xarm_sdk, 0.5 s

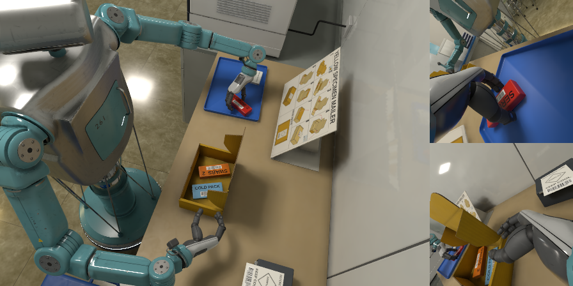R 512 -166 960, -16 97 -17, 96 12 -24, 40, tips 15 19 124, 21 74 126, 4 74 125. L 488 382 870, 19 -12 -98, 54 84 0, 62, tips 15 -8 125, 21 -85 125, 4 -86 126. Base. Camera 546 -470 1843, -8 54 -84, 96 26 7
right.set_servo_cartesian([512.4, -166.3, 959.8, -125.2, -72.8, 43.2])
right.set_gripper_position(351)
right.move_thumb(15.2, 19.4, 124.2)
right.move_index(21.3, 74.0, 125.5)
right.move_middle(3.9, 74.1, 125.4)
left.set_servo_cartesian([488.3, 382.1, 870.2, 180.0, 12.8, 147.4])
left.set_gripper_position(549)
left.move_thumb(14.6, -8.3, 124.6)
left.move_index(21.1, -85.0, 125.4)
left.move_middle(4.4, -85.7, 125.7)
base.move(0.0, 0.0, 0.0)

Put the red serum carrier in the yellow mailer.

right.set_servo_cartesian([512.3, -166.4, 960.0, -125.2, -72.8, 43.2])
right.set_gripper_position(349)
right.move_thumb(15.1, 19.1, 124.5)
right.move_index(21.4, 74.5, 125.6)
right.move_middle(3.9, 74.8, 125.0)
left.set_servo_cartesian([488.3, 382.2, 870.0, 179.9, 12.8, 147.4])
left.set_gripper_position(204)
left.move_thumb(16.3, -38.9, 119.1)
left.move_index(20.9, -62.6, 122.5)
left.move_middle(4.4, -69.7, 123.3)
